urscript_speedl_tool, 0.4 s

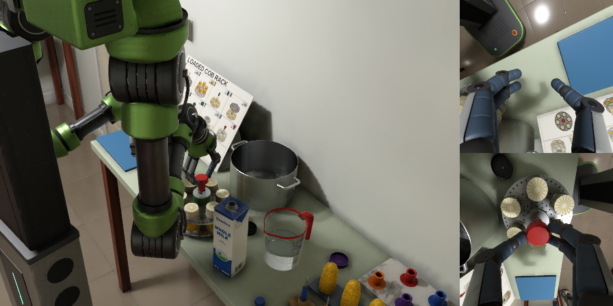R -54 877 1133, 0 100 0, -77 -1 -63, 31, tips 0 -23 144, 12 26 146, -12 24 146. L -272 897 1310, 0 100 0, -11 0 99, 48, tips 0 33 145, 12 -32 146, -12 -32 147. Base. Camera 1902, 2 57 82, 100 -3 0

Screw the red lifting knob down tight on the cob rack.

speedl(in_tool([0.002, 0.000, 0.000, 0.01, -0.02, 1.59]), a=5) # right
rq_move(222) # right
set_thumb([0.000, -0.014, 0.007]) # right
set_index([0.000, 0.011, 0.004]) # right
set_middle([0.000, 0.011, 0.007]) # right
speedl(in_tool([0.000, 0.000, 0.000, 0.00, 0.00, 0.00]), a=5) # left
rq_move(158) # left
set_thumb([0.000, 0.000, 0.000]) # left
set_index([0.000, 0.000, 0.000]) # left
set_middle([0.000, 0.000, 0.000]) # left
set_base([0.000, 0.000, 0.000])
